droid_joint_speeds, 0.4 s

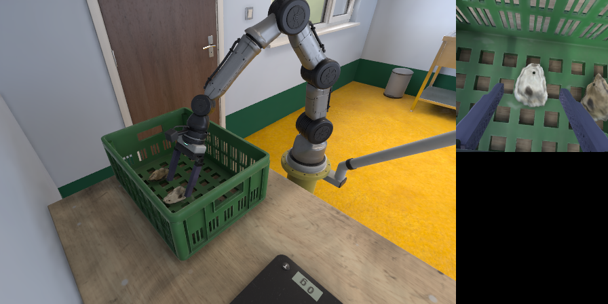R joints 25 7 24 106 36 21 122, 437 -151 58, 46 1 -89, 3 -100 0, 80. Camera 662 317 536, -54 -60 -59, -74 67 -1

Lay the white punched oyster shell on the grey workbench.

[-0.03, 0.09, 0.15, -0.12, 0.22, -0.08, -0.25, 0.00]
